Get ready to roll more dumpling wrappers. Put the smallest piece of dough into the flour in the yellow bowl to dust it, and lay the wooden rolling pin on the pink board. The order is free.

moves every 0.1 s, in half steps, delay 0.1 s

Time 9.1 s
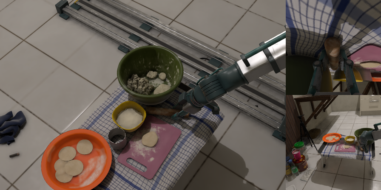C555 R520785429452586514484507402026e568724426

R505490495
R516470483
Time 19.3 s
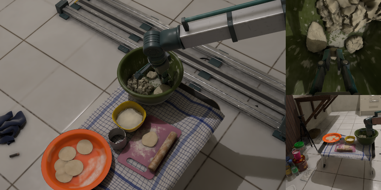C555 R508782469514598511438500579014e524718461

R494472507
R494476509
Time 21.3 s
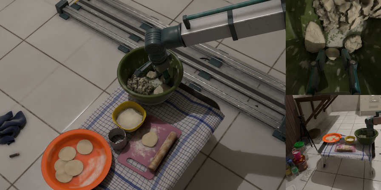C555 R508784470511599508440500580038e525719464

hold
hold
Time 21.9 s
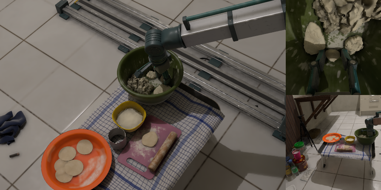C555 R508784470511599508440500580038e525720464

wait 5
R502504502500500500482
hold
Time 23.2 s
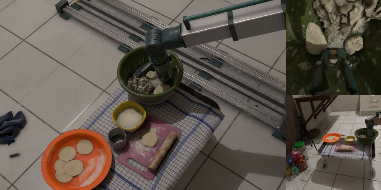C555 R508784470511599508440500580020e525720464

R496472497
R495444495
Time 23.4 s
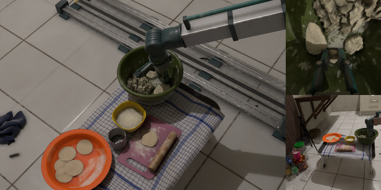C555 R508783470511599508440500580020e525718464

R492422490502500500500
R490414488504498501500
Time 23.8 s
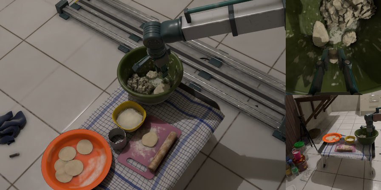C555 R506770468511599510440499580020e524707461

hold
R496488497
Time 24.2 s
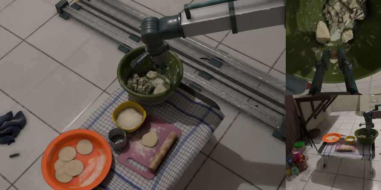C555 R505766467511599511439498580020e523704460

hold
R494464491500498500500
R486426479502498500500
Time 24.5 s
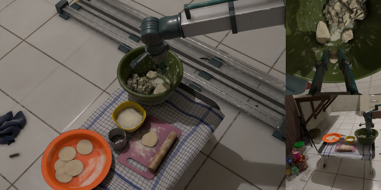C555 R505765467511599511439498579020e523703460

R470400455506496501500
R456400436508496500500
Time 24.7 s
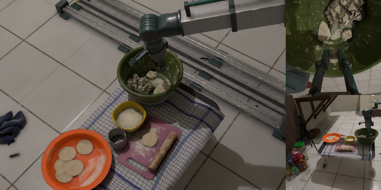C555 R504759465511599512439497579020e522700459

R442418415508496500500
R434436401509496498500
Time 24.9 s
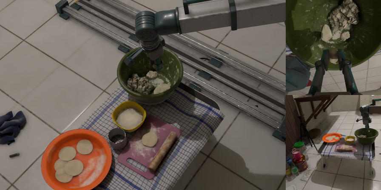C555 R500751460511598514438496578020e520692454

R429458390509496498500
R425476385506496499500
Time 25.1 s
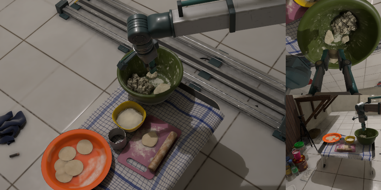C555 R495746452511598517437494577020e515687446

R425500385506496499500
R427522387506496499500
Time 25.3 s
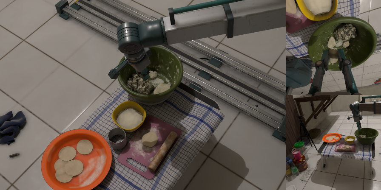C555 R489744442511598519436492576020e508685436

R435554399
R444582413
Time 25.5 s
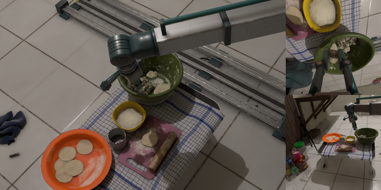C555 R481747431511597522435491575020e499688423

R458610436
R470622455
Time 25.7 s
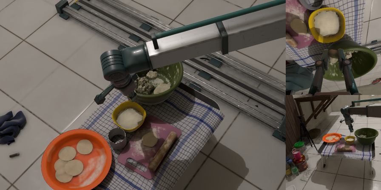C555 R478753426512597522435491575020e497692419

R483624474
R491616486
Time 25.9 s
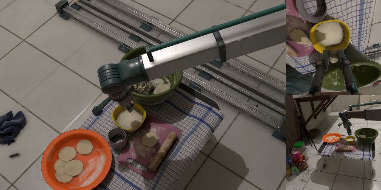C555 R475766422512597522435491575020e493705414

R496596497
R500578500
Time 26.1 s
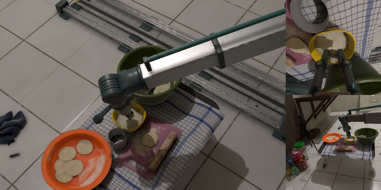C555 R475773421512597522435491575020e492710414

R502554502
R502536502
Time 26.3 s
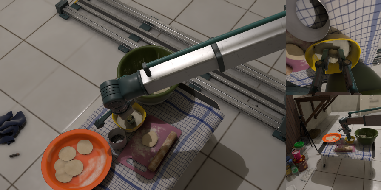C555 R475779421512597522435491575020e492716414

R500520502
hold
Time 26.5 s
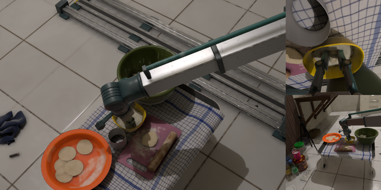C555 R475782421511597522435491575020e492719414

hold
hold
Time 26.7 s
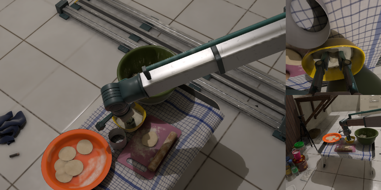C555 R475783421511597522435491575020e492720414

hold
hold
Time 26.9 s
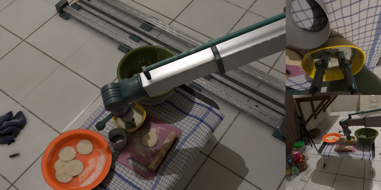C555 R475783421511597522435491575020e492720414

R502500500500500500517
hold
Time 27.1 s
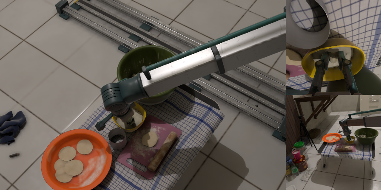C555 R475783421511597522435491575020e492720414

hold
hold
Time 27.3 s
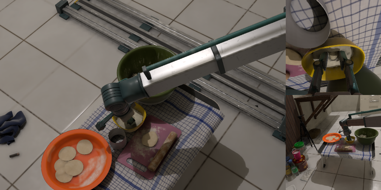C555 R475782421511597522435491575032e492720414

hold
hold
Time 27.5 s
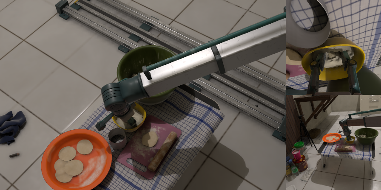C555 R475782421511597522435491575037e492720414

R498490498
R496468497
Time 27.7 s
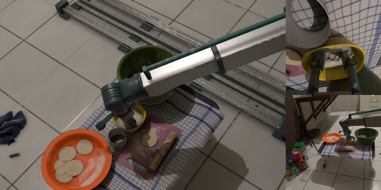C555 R475782421511597522435491575037e492720414

R495436493
R495404493498500502500
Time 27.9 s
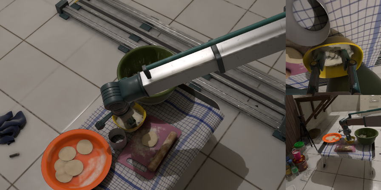C555 R475778421511597522435491575037e492716414

R496384491489500506500
R496376491475500513500
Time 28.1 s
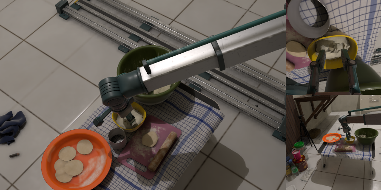C555 R474772420511597521435491575037e492713414

R497380493468500516500
R499390496468500518500
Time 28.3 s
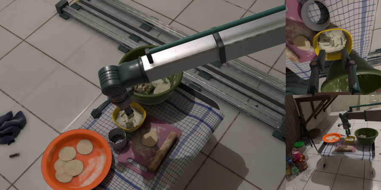C555 R474761420507599514435494576037e493703416

R498416498475500513500
R500450500
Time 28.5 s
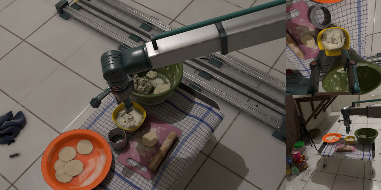C555 R474750419501600503435499576037e498690422

R498480500
hold
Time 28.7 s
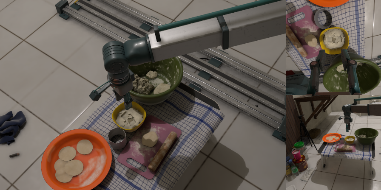C555 R474748419500600500435500576037e498688423

hold
hold
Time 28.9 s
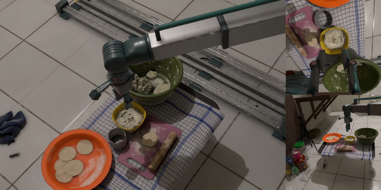C555 R474748419500600500435500576037e498688423

hold
hold
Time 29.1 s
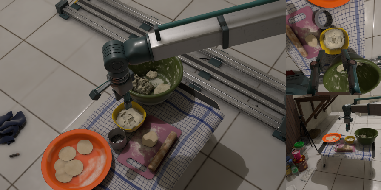C555 R474748419500600500435500576037e498688423

hold
hold
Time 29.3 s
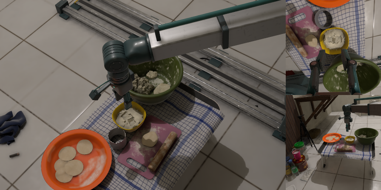C555 R474748419500600500435500576037e498688423

hold
hold
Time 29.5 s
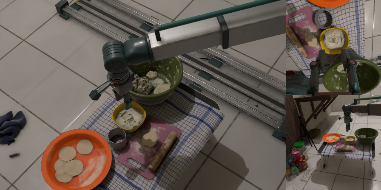C555 R474748419500600500435500576037e498688423

hold
hold
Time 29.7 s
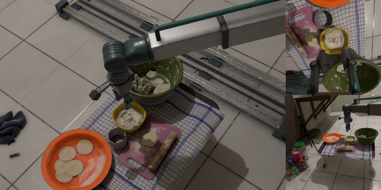C555 R474748419500600500435500576037e498688423

hold
hold
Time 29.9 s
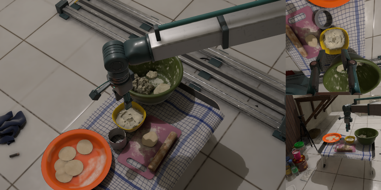C555 R474748419500600500435500576037e498688423

hold
hold
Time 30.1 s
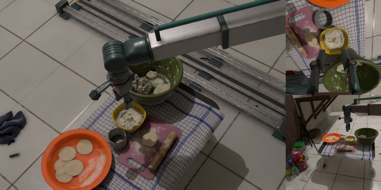C555 R474748419500600500435500576037e498688423

hold
hold
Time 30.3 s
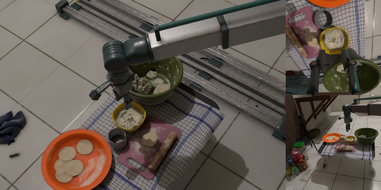C555 R474748419500600500435500576037e498688423

hold
hold
